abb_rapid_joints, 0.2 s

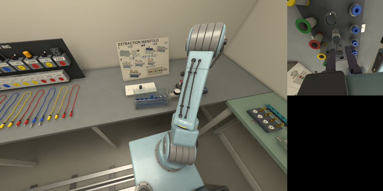R joints 23 33 -24 103 3 55 23, 442 -322 72, 0 0 -100, -100 6 0, 24. Torso joints 488. Base. Head -15 52. Camera 13 165 608, 60 -16 -79, -26 -97 0
MoveAbsJ [22.7,33.4,-24.4,103.5,3.4,55.1,22.8], vmax, fine, tool0;
g_MoveTo 23.7;
Set_torso [487.6];
Set_base [0.0,0.0,0.0];
Set_head [-15.0,51.9];

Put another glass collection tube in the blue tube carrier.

MoveAbsJ [22.7,33.2,-24.5,103.8,3.4,54.9,22.7], vmax, fine, tool0;
g_MoveTo 12.7;
Set_base [0.0,0.2,0.0];
